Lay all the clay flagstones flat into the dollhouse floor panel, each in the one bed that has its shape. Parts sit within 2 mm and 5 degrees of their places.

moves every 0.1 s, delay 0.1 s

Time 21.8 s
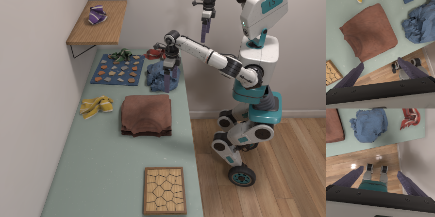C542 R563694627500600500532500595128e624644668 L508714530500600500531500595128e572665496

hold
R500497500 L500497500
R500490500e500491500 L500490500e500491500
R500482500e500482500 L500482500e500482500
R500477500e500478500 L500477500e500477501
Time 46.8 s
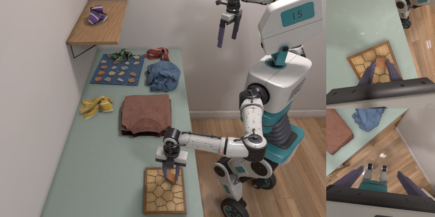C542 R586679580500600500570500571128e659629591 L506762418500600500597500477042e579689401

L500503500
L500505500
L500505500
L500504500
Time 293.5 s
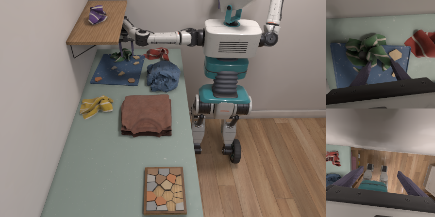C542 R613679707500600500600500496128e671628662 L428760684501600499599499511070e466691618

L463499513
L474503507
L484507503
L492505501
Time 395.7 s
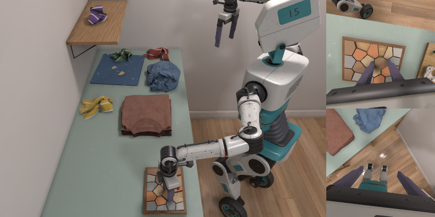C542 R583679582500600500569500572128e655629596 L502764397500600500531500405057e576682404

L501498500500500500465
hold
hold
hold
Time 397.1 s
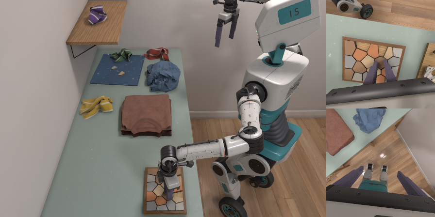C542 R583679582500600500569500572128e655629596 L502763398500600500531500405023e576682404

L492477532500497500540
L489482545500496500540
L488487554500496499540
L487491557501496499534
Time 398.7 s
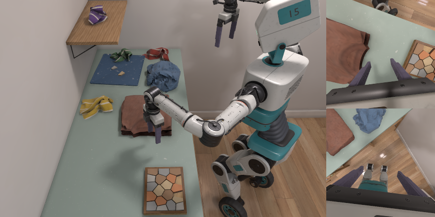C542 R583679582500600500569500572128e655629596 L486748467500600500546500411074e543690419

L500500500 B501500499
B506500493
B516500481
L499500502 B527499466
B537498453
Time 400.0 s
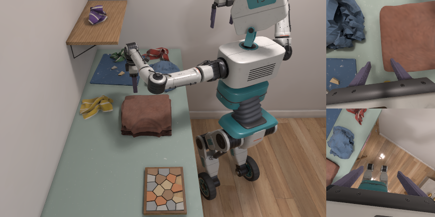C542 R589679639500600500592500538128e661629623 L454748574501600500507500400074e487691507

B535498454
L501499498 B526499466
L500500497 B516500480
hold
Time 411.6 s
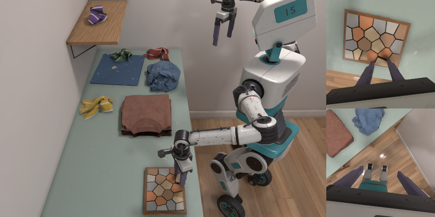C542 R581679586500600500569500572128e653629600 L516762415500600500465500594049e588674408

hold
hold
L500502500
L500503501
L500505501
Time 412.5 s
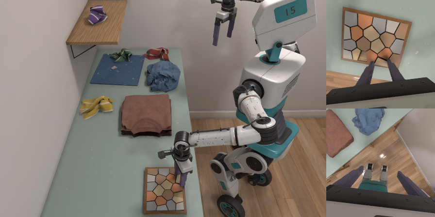C542 R581679586500600500569500572128e653629600 L516764415500600500465500594049e587674408

L499501500
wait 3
L500500500
L500498500
hold
L499499500
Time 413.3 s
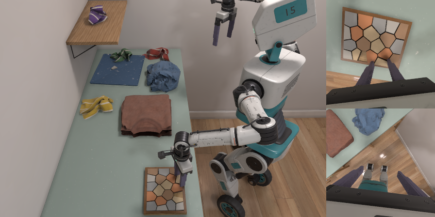C542 R581679586500600500569500572128e653629600 L516764415500600500465500594049e587674408

hold
L499501500
L500502500
L500502500
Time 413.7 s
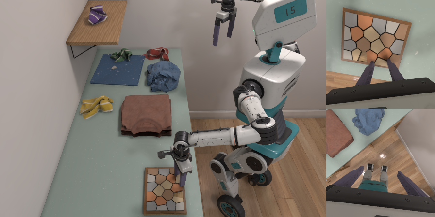C542 R581679586500600500569500572128e653629600 L516764415500600500465500594049e587674408

hold
hold
hold
L500500500500500500510
L500500500500500500505
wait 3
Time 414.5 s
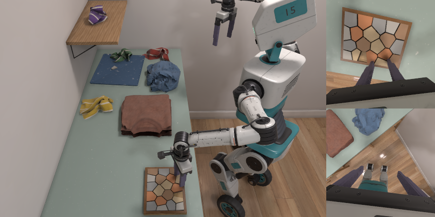C542 R581679586500600500569500572128e653629600 L516764415500600500465500594049e587675408

hold
L500499500
L500497500
L500497500500500500470
hold
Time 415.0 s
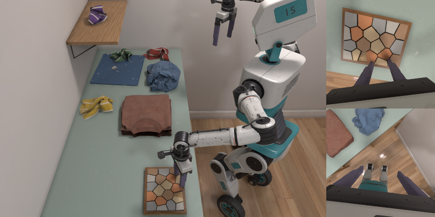C542 R581679586500600500569500572128e653629600 L516764415500600500465500594054e587674408

hold
hold
hold
L500502500
L500503500
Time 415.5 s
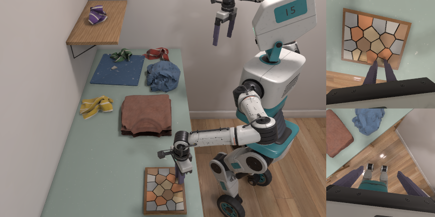C542 R581679586500600500569500572128e653629600 L516763415500600500465500594024e587674408

L500503500
L500502500
hold
hold
L500501500
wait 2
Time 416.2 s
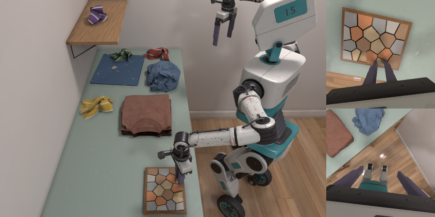C542 R581679586500600500569500572128e653629600 L516764415500600500465500594024e587675408

L500491501
L501479503500501500540
L503466508500505500500
L505458513500508500500
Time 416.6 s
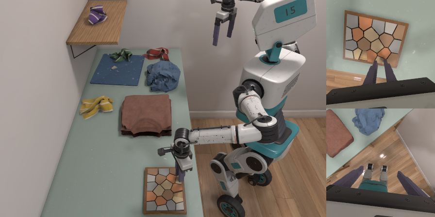C542 R581679586500600500569500572128e653629600 L516758416500600500466500594024e588673408

L507453518500510500500e511491503
L508453520500512500500e509500500
L507458519500511500500e504506498
L506466516500508499500e501502499
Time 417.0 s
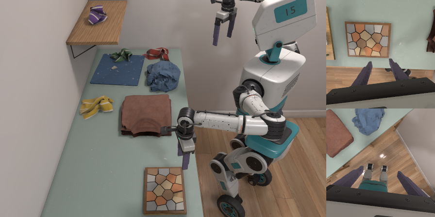C542 R581679586500600500569500572128e653629600 L519738424499600499482500598064e592670409

L505475512501505499500
L503483508
L502492504
L501498501
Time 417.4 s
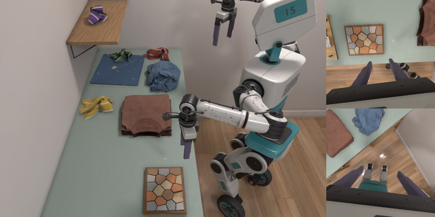C542 R581679586500600500569500572128e653629600 L521728428500600500488500599064e593670409

hold
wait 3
Le498506498
Le495518494
Le493529491
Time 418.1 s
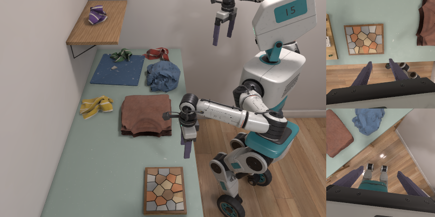C542 R581679586500600500569500572128e653629600 L521728429500600500488500599064e593670409

Le489531492
Le488530494
Le487528496
Le487529497
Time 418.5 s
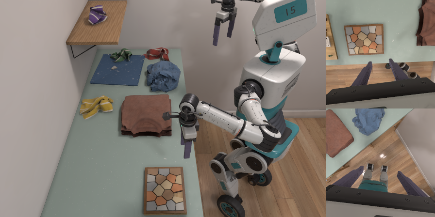C542 R581679586500600500569500572128e653629600 L521728429500600500488500599064e589683406

Le486525499
hold
hold
hold
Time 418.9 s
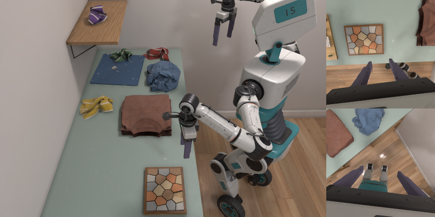C542 R581679586500600500569500572128e653629600 L521728429500600500488500599064e584693405

hold
B505500495
B513500485
L499500501 B522499473
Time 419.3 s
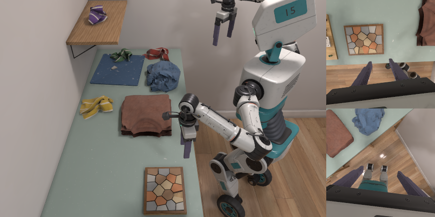C542 R581679586500600500570500572128e652629600 L520728429500600500488500599064e583693406

R499501502 L498500502499501500500 B531499463
B539499453
L499500502 B546498444
B553497436
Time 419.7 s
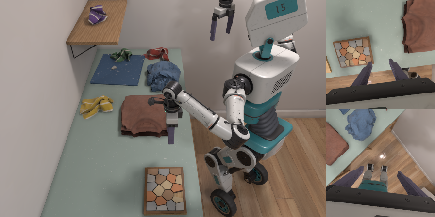C542 R580679602500600500577500564128e653629608 L502728452500600500500500600064e563693422

R501500502 B558496430
B561496426
L500500501 B563495424
B564495422
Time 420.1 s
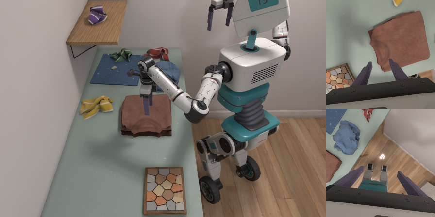C542 R583679632500600500589500546128e656629623 L476728502500600500520500598064e529693459

B563495423
B561496425
B558496429
B554497435
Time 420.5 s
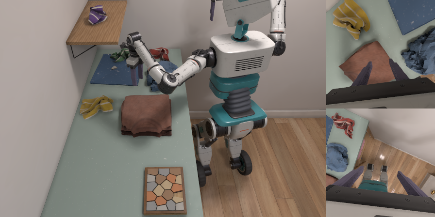C542 R594679664500600500597500524128e662629638 L460728563500600499543500590064e501693509

B548497442
R500500499 L500499499 B541498450
L500499498 B533499460
B524500471
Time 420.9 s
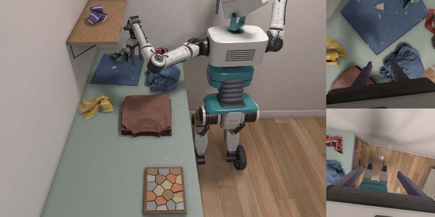C542 R607679687500600500600500506128e670629649 L457728612500600499558501581064e487693551

B515500482
L500500498 B506500492
R499499499 L500500498
hold
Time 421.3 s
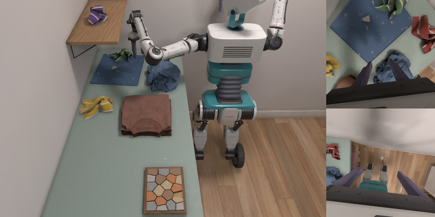C542 R613680694500600500600500500128e673629652 L458728628500600499563501577064e485693566

hold
hold
hold
hold
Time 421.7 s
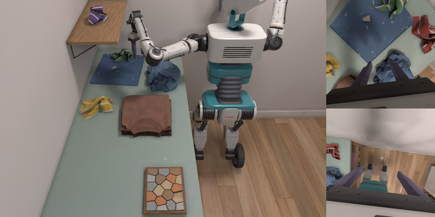C542 R612679694500600500600500500128e672629652 L458728627500600500563500577064e485693565

L498510502e503494497
L495521505e505489495
L493532508e505486496
L492542510e501494500
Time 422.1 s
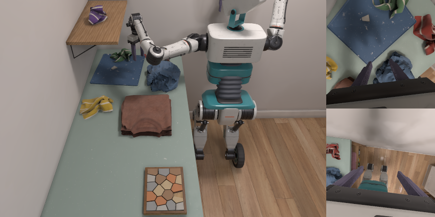C542 R612679694500600500600500500128e672629652 L456734629500600500563500577064e486690564

L489549513500501500500
L483551517501502500500
L471544521
L459532523501501501500
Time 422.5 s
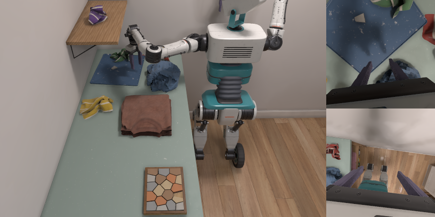C542 R612679694500600500600500500128e672629652 L450756635501600500565500576064e484690567

L451516524
L446503523500501501500
L445495521
L447493519
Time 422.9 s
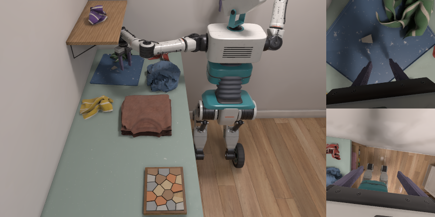C542 R612679694500600500600500500128e672629652 L429761645501600500566500575064e474692583

L454494516
L463498512
L475503508
L486507505
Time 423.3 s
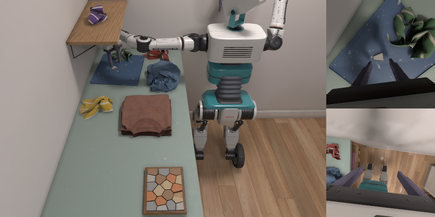C542 R612679694500600500600500500128e672629652 L411760651501600500566499575064e469694602

L494505502
L498502501
L499500500
hold
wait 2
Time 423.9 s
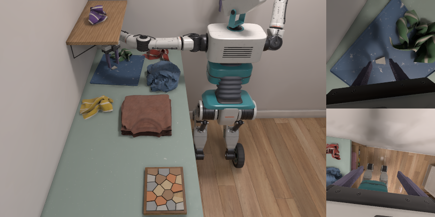C542 R612679694500600500600500500128e672629652 L408762652500600500566500575064e468695607

L499505500
L499510500501500500500
L499512500
L500509500500500500460
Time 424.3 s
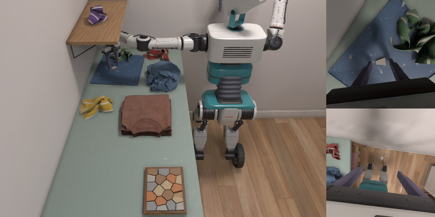C542 R612679694500600500600500500128e672629652 L408765652500600501566500575064e468695607

L500505500500500500460
L500501501500500501460
L500500500
L500500500500500500460
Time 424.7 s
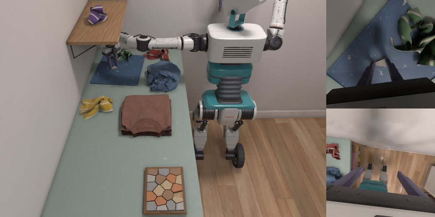C542 R612679694500600500600500500128e672629652 L408767652499600500566500575040e468695607

L500500500500500499490
L500500500500500500490
L500500500500500500490
hold
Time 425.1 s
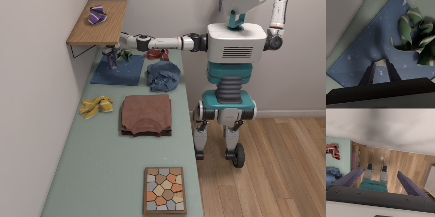C542 R612679694500600500600500500128e672629652 L408767652499600500566500575039e468695607

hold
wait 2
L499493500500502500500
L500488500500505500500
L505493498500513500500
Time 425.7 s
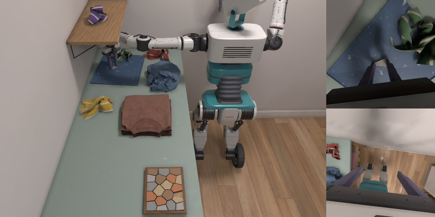C542 R612679694500600500600500500128e672629652 L408766652500600500566500575039e468695607

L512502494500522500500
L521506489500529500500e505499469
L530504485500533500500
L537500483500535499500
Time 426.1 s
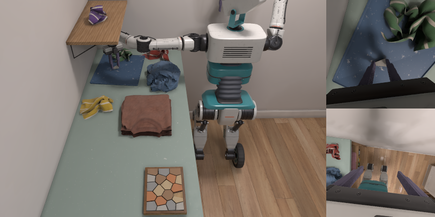C542 R612679694500600500600500500128e672629652 L413765649499600500586501551039e469694599

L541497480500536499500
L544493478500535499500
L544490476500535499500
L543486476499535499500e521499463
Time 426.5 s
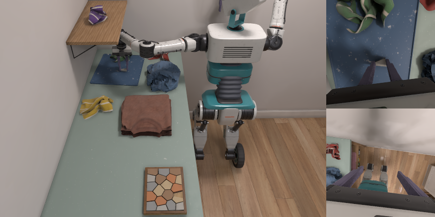C542 R612679694500600500600500500128e672629652 L430764641498600501600502500040e476691580

L542484476499535499500e523499465
L537482476500533499500e522498471
L531480477499530498500
L522479480499526499500
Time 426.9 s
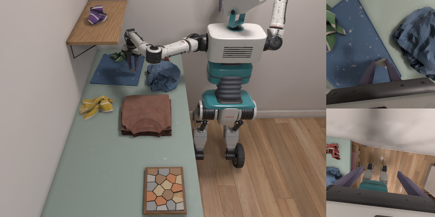C542 R612679694500600500600500500128e672629652 L448757631498600501587502450039e486690565

L514480482499520499500
L507483486500513499500
L502487490500506499500
L501493495500502500500
